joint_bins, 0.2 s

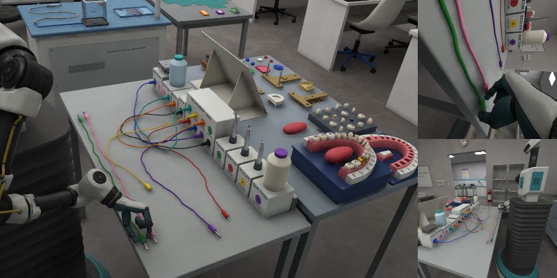R joints -42 17 113 -48 -59 35, 184 -433 17, -19 -68 -71, 97 -26 0, 13, tips 15 27 125, 15 66 126, 7 44 74, -10 40 66, -22 39 60. Torso joints 430. Base. Camera -345 -1169 1022, 60 56 -57, 73 -68 9

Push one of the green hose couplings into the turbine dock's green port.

130 127 124 127 130 129 35 128 128 128 128 128 128 128 128 128 128 128 128 128 128 128 128 128 128 128
